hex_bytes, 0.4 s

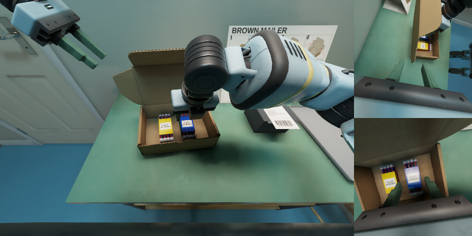R 39 300 262, -4 95 30, 99 0 14, 59. L -213 141 326, 59 81 0, 2 -1 -100, 46. Base. Head 0 50. Camera 390, 0 76 65, 100 0 0

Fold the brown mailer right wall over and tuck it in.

8598056E48008008007597FF80280580080080095A800800800800800
